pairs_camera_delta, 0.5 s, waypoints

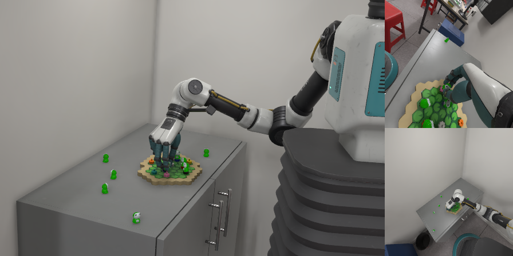R -75 109 1460, -7 95 31, -51 23 -83, 9, tips 15 35 124, 24 60 125, 6 58 125, -10 43 56, -22 42 51. Base. Camera 607, 7 -95 -31

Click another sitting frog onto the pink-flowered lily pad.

position x=+0 y=+5 z=+2 rotation rx=+0.2 ry=+0.0 rz=+0.1 grip=-9 thumb thumb_x=+2 thumb_y=+12 thumb_z=-4 index index_x=-1 index_y=-9 index_z=-3 middle middle_x=+0 middle_y=-5 middle_z=-2 ring ring_x=+0 ring_y=+0 ring_z=+0 little little_x=+0 little_y=+0 little_z=+0 | base forward=+0 left=+0 turn_left=+0.0
